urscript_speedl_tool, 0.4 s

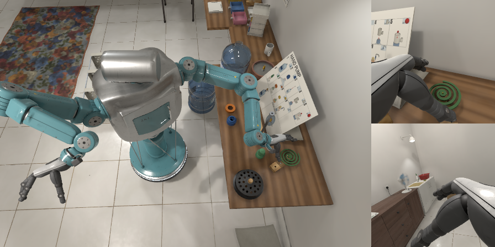R -474 727 161, -15 51 -84, -97 -24 3, 96, tips 15 -12 123, 21 106 124, 4 106 125. L 463 1047 451, 51 76 -39, -71 12 -69, 96, tips 19 6 124, 24 -128 112, 4 -125 121. Base. Camera 1153, -2 86 51, 100 3 0

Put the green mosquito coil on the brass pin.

speedl(in_tool([0.000, 0.000, 0.000, 0.00, 0.00, 0.00]), a=5) # right
rq_move(0) # right
set_thumb([0.000, 0.000, 0.000]) # right
set_index([0.000, 0.000, 0.000]) # right
set_middle([0.000, 0.000, 0.000]) # right
speedl(in_tool([-0.036, -0.007, 0.041, 0.10, -0.01, -0.12]), a=5) # left
rq_move(0) # left
set_thumb([0.000, 0.000, 0.000]) # left
set_index([0.000, 0.000, 0.000]) # left
set_middle([0.000, 0.000, 0.000]) # left
set_base([0.000, 0.000, 0.000])
